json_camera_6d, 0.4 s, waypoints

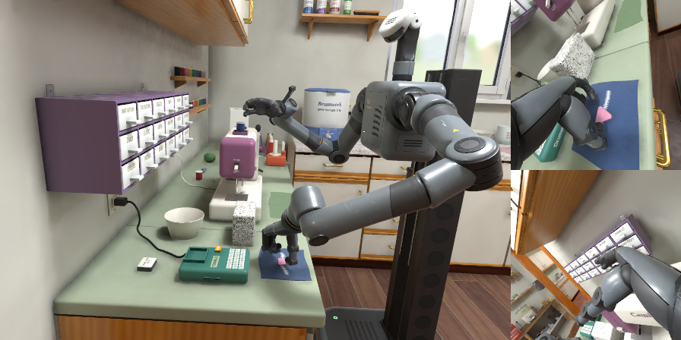R 29 -222 1209, -3 39 -92, -98 -20 -5, 96, tips 17 -13 122, 29 106 124, 6 107 125, -18 107 121. L 67 241 906, -3 97 25, 60 22 -77, 28, tips 17 -16 107, 27 -76 109, 6 -44 75, -13 -40 67. Camera 477, 4 -97 -25
{"right": {"position": [0.029, -0.222, 1.209], "rotation": [0.200, -0.900, -0.388, -0.979, -0.198, -0.047], "gripper": 0.096, "thumb": [0.017, -0.013, 0.122], "index": [0.029, 0.106, 0.124], "middle": [0.006, 0.107, 0.125], "ring": [-0.018, 0.107, 0.121]}, "left": {"position": [0.067, 0.241, 0.906], "rotation": [0.801, -0.127, 0.586, 0.599, 0.217, -0.771], "gripper": 0.028, "thumb": [0.017, -0.016, 0.107], "index": [0.027, -0.076, 0.109], "middle": [0.006, -0.044, 0.075], "ring": [-0.013, -0.040, 0.067]}}

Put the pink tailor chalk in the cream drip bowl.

{"right": {"position": [0.029, -0.222, 1.209], "rotation": [0.201, -0.900, -0.388, -0.979, -0.199, -0.046], "gripper": 0.096, "thumb": [0.017, -0.013, 0.122], "index": [0.029, 0.106, 0.124], "middle": [0.006, 0.107, 0.125], "ring": [-0.018, 0.107, 0.121]}, "left": {"position": [0.069, 0.259, 0.913], "rotation": [0.806, -0.124, 0.578, 0.591, 0.217, -0.777], "gripper": 0.027, "thumb": [0.017, -0.016, 0.107], "index": [0.026, -0.076, 0.109], "middle": [0.006, -0.044, 0.075], "ring": [-0.013, -0.040, 0.067]}}
